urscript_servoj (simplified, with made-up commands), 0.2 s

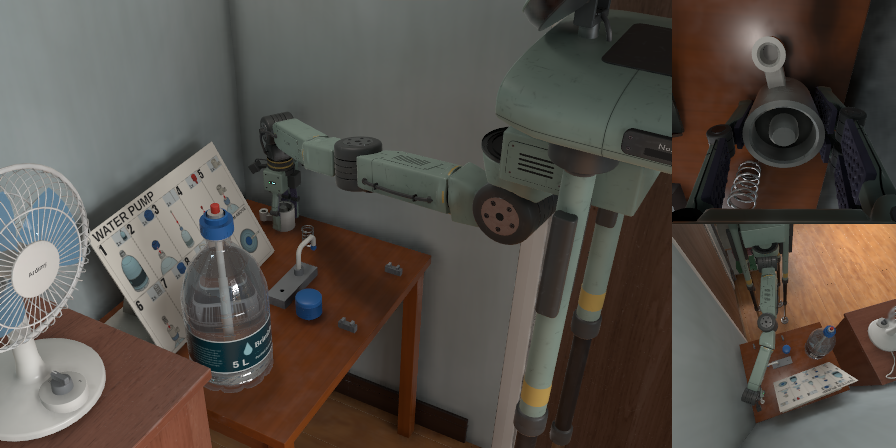R joints 6 80 99 26 86 78 -39, 890 -228 28, 0 0 -100, 12 -99 0, 54. Torso joints 598. Base. Camera -137 1087 1124, 46 -69 -56, -84 -55 -1
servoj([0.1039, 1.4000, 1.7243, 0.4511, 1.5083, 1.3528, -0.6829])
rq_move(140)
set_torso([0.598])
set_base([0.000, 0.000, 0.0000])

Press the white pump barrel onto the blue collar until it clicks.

servoj([0.1015, 1.4003, 1.7249, 0.4560, 1.5090, 1.3520, -0.6860])
rq_move(160)
set_base([0.000, 0.000, 0.0001])
